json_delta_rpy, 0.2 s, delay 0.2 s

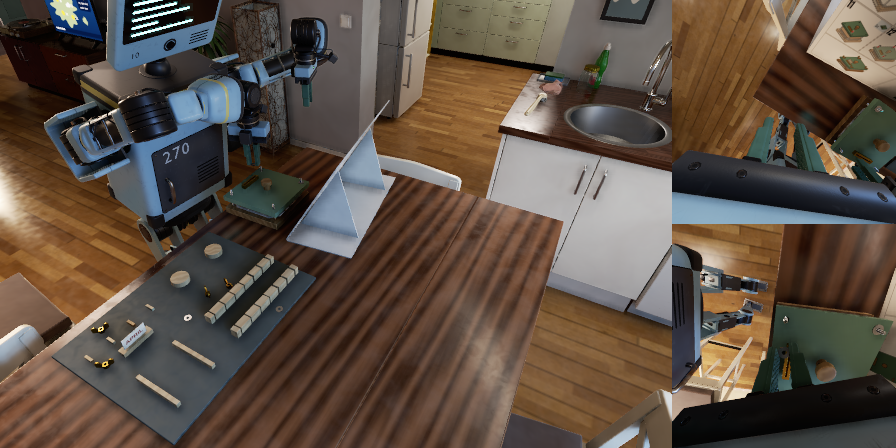R 284 75 115, 0 -1 -100, 88 48 0, 15. L 290 334 217, 1 -1 -100, 44 -90 1, 29. Base. Camera 1154 -691 780, -46 63 -63, 81 59 0

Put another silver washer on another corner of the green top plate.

{"right": {"position": {"x": -0.2, "y": 4.5, "z": 0.1}, "grip": 0.11}}
